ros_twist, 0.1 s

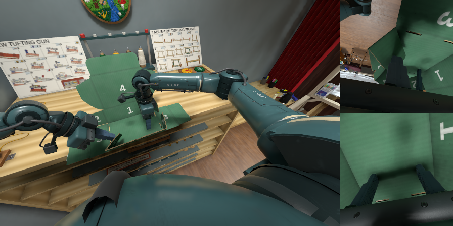R 475 -67 16, 0 9 -100, 100 1 0, 74. L 403 78 66, 2 -57 -82, 100 3 0, 0. Base. Camera 102 -32 426, 65 -28 -71, -39 -92 0

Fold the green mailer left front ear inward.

right_twist: {linear: {x: 0.000, y: 0.000, z: 0.000}, angular: {x: 0.00, y: 0.00, z: 0.00}}
right_gripper: {position: 0.075}
left_twist: {linear: {x: 0.021, y: 0.126, z: 0.019}, angular: {x: 0.00, y: 0.00, z: 0.00}}
left_gripper: {position: 0.000}
cmd_vel: {linear: {x: 0.000, y: 0.000}, angular: {z: 0.00}}
